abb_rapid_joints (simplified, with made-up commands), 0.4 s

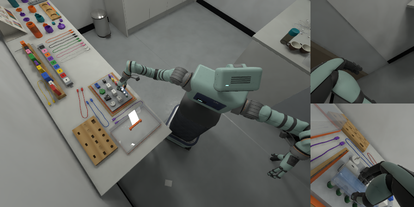R joints -10 36 69 124 97 -120 37, 261 -591 86, 4 -4 -100, 91 -40 5, 17, tips 12 24 104, 21 53 105, 6 53 105. L joints -13 93 73 128 139 -117 78, 351 370 306, 0 0 -100, -100 0 0, 81, tips 13 10 103, 18 -89 104, 3 -90 105. Torso joints 165. Base. Camera 672 -149 1019, -41 -16 -90, -47 88 6
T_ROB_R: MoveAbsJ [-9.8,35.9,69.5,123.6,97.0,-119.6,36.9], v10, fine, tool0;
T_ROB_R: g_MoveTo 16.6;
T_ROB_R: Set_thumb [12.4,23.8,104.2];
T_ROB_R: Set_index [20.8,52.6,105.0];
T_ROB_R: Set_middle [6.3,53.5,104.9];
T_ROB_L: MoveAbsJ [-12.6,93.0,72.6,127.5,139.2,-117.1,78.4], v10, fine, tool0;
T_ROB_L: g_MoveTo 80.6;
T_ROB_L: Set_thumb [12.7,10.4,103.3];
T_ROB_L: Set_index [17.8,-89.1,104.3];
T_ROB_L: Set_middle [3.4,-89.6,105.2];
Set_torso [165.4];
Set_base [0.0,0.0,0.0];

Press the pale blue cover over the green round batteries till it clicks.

T_ROB_R: MoveAbsJ [-8.0,32.7,69.0,123.5,94.1,-119.4,33.8], v50, fine, tool0;
T_ROB_R: g_MoveTo 2.0;
T_ROB_R: Set_thumb [17.4,49.8,94.2];
T_ROB_R: Set_index [18.2,39.4,100.2];
T_ROB_R: Set_middle [4.9,40.7,99.1];
T_ROB_L: MoveAbsJ [-12.6,93.1,72.7,127.4,139.4,-117.3,78.5], v10, fine, tool0;
